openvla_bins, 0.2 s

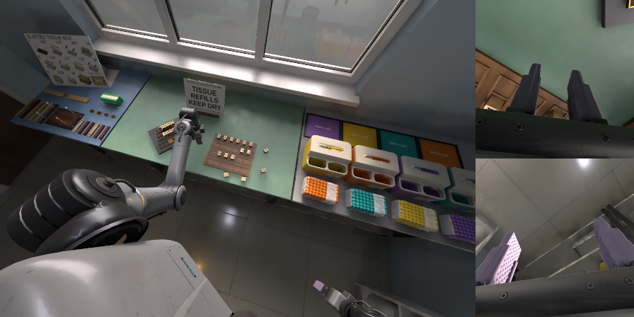R 346 527 603, 0 41 91, -71 -64 29, 94. L -220 -110 911, 0 40 92, -19 -90 39, 36. Base. Head 45 66. Camera 1652, 0 -41 -91

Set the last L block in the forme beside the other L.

128 128 128 128 128 128 255 170 137 124 128 135 145 97 128 128 128 128 128
